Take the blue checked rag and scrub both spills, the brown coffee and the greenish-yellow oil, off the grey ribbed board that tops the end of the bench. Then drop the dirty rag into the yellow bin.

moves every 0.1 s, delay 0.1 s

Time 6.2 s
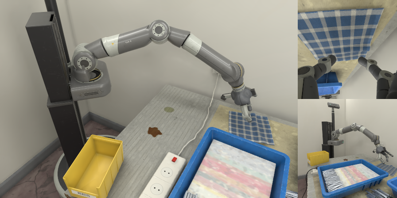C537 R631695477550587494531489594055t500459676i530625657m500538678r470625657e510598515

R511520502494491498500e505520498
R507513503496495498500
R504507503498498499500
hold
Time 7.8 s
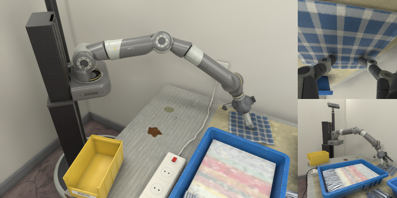C537 R635708478552585493520496598055t500459676i530625657m500538678r470625657e513610513

R499505500
R499507500
R500500500500500500500
hold
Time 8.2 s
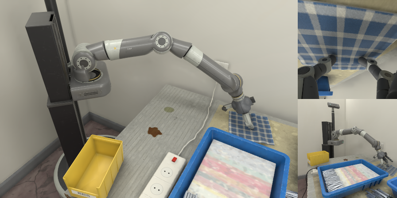C537 R635708478553585492520497598055t500460675i530625657m500538678r470625657e513611513

Rt500500501
hold
hold
R500501500
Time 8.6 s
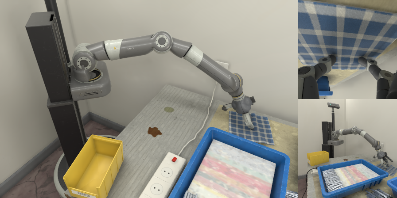C537 R635708478553585492520497598055t500460676i530625657m500538678r470625657e513610513

Rt500501500m500499500
R500502500t500505500m500495500
R500503500
Rt500505500m500495500
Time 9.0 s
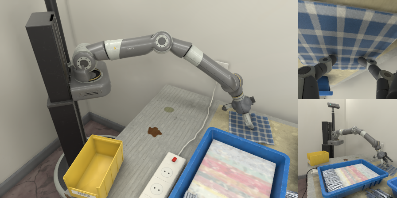C537 R635708477553585492520497598051t500461676i530625657m500536678r470625657e513610513

Rt500506500m500495500
Rm500495500
Rt500506500m500495500
Rt500506500m500495500
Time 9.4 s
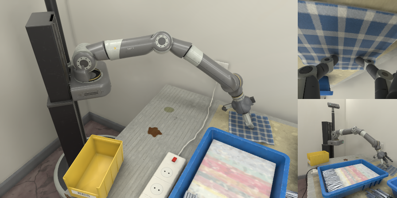C537 R635708477553585492520497598040t500466676i530625657m500529678r470625657e513610513

Rt500506500m500495500
Rt500506500m500495500
Rt500506500m500495500
Rt500506500m500495500
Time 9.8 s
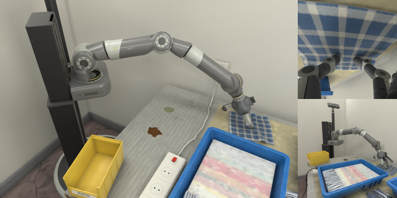C537 R635708477553585492520497598031t500470676i530625657m500524678r470625657e513610513

Rt500506499m500495500
Rt500506499m500495500
Rt500506500m500495500
Rm500495500
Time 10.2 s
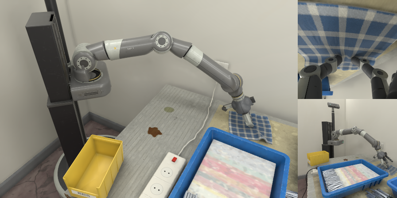C537 R635708477553585492520497598020t500475676i530625657m500519678r470625657e513610513

Rt500505500m500495500
Rt500505500m500495500
Rt500506500m500495500
Rt500505500m500495500
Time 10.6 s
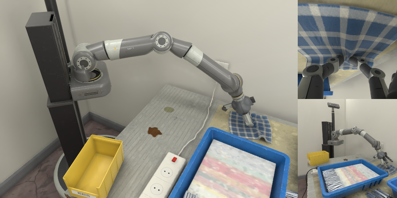C537 R635708477553585492520497598010t500480676i530625657m500514678r470625657e513610513

Rt500506500m500494500
Rt500506500m500494500
Rt500505500m500494500
Rt500506500m500493499
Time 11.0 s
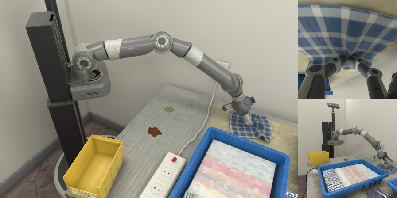C537 R635708477553585492520497598001t500485676i530625657m500509679r470625657e513610513

Rt500509497i500498502m500486494r500498502
Rt500520491i500493506m500469483r500493506
Rt500530483m500455469
Rt500532482i500492506m500453467r500492506
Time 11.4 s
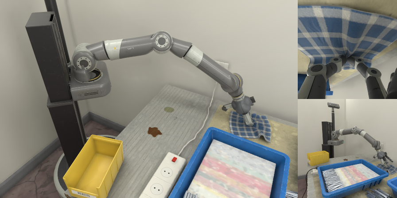C537 R635708477553585492520497598000t500487677i530620661m500508679r470620661e513610513

Ri500492506r500492506
Ri500492506r500492506
R500501501i500492505r500492505
R500497501i500492505r500492505e501496499
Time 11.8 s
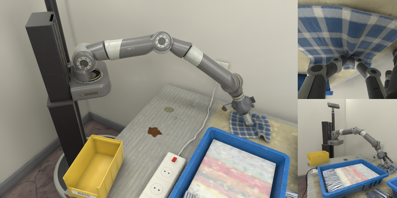C537 R635708477553585492520497598000t500487677i530612667m500508679r470612667e513610513

R500492500i500492505r500492505e501490498
R500485500i500492505r500492505e501485499
R500479500i500492505m500454468r500492505e500480499
R500474501i500493503r500493503e500476499
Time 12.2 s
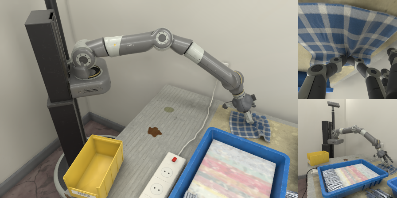C537 R635702478553585492520496598000t500487677i530601674m500508679r470601674e513604512

R500473500i500496502r500496502e499476501
R499477500i500497501r500497501e500479501
R500483500i500497501r500497501e501483499
R500483500e501483500
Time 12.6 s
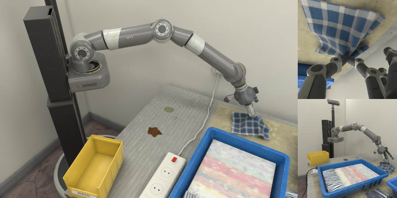C537 R635693478553585492520496598000t500487677i530597676m500508679r470597676e513596513

R500481500e500481500
R500480500e500481500
R500481499e500482499
R500484500e500483500
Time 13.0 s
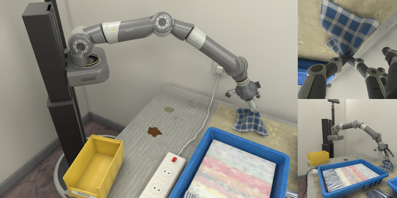C537 R635684478553585492520496598000t500487677i530594676m500508679r470594676e513588512

R500482500e500483500
R500483501e501483499
R500482500e500482500
R500480500e501481501
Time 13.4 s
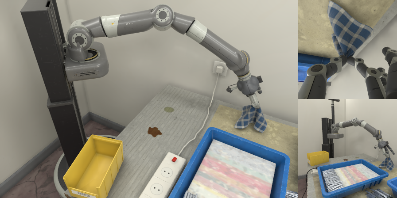C537 R635677478553585492520496598000t500487677i530594676m500508679r470594676e513580512

R500480500e500481500
R499482500e501482500
R500482500e500482499
R500484500e500484499
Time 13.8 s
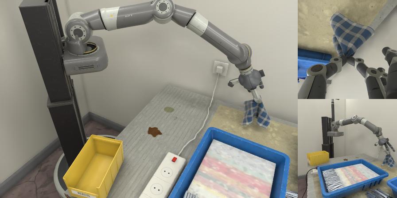C537 R635668478553585492520496598000t500487677i530594676m500508679r470594676e513572512

R500485500e500486500
R500485500e500485501
R500483500e501483500
R499485500e501483500
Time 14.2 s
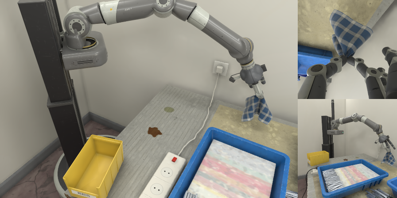C537 R635661478553585492520496598000t500487677i530594676m500508679r470594676e513565512

R500489500e501488499
R500495500e501494499
Re501499501
hold
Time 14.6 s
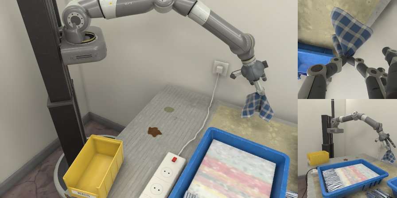C537 R635658477553585492520496598000t500487677i530594676m500508679r470594676e513559512

hold
hold
hold
hold
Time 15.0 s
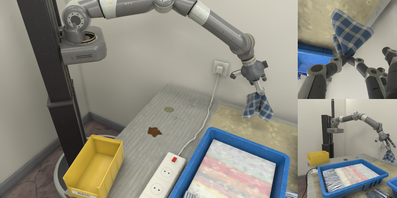C537 R635658478553585492520496598000t500487677i530594676m500508679r470594676e513560513

hold
hold
hold
hold
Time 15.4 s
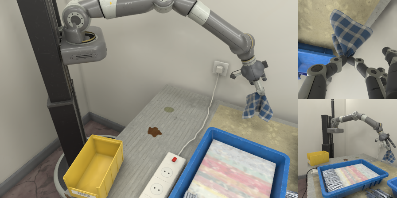C537 R635658478553585492520496598000t500487677i530594676m500508679r470594676e513559513

hold
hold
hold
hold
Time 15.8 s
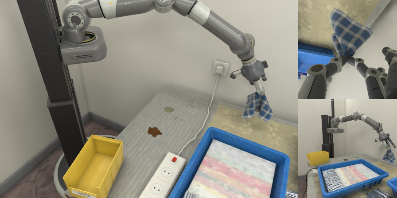C537 R635658478553585492520496598000t500487677i530594676m500508679r470594676e513559513

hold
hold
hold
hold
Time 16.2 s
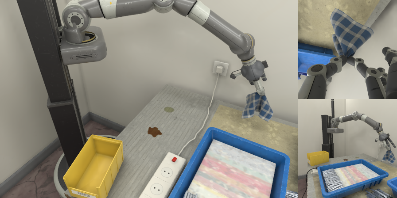C537 R635658478553585492520496598000t500487677i530594676m500508679r470594676e513559513

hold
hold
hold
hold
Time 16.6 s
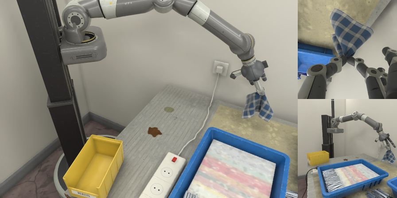C537 R635658478553585492520496598000t500487677i530594676m500508679r470594676e513559513

R493500500
R483500499
R469499497501502501500
R458499496502504501500
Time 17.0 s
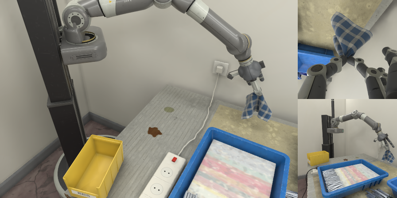C537 R630658477553585492520496598000t500487677i530594676m500508679r470594676e512555513

R451499495503505501500
R449500495503506501500
R448500495503507501500e482461486
R448501494504507501500e481465481
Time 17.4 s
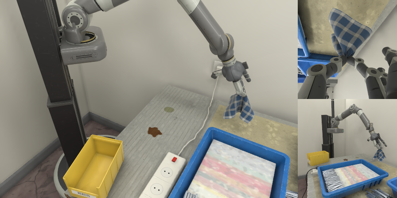C537 R609657475552585491528493596000t500487677i530594676m500508679r470594676e506535510

R449501493504508501500e479468470
R450502492504508501500
R454502493504507501500
R460501494503507501500
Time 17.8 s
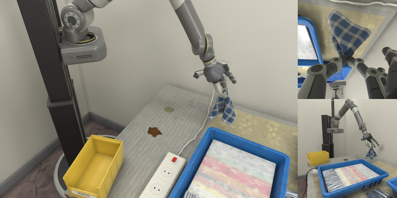C537 R587658472550586490539488591000t500487676i530594676m500508679r470594676e496520495

R461502495503506501500e481487470
R457503494503506501500e478488470
R452503493502506501500e474490465
R449503491501506501500e473492466
